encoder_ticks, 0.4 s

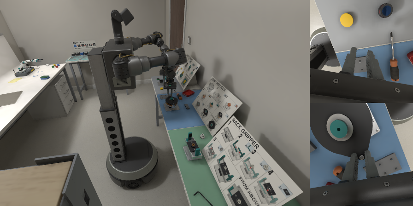R joints 93 -14 -121 91 -59 3 -58, 420 60 88, 0 0 -100, -96 29 0, 16. L joints 94 42 -117 122 -67 -10 55, 420 286 117, 0 0 -100, 93 -37 0, 22. Torso joints 804. Base. Camera 167 -1154 818, 8 83 -55, 99 -12 -4
3107,1886,676,3078,1380,2077,1384,16,3117,2529,713,3434,1284,1931,2672,22,804,0,0,2048

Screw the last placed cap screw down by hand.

3112,1882,664,3080,1395,2081,779,16,3115,2528,713,3432,1285,1930,2671,22,804,0,0,2048
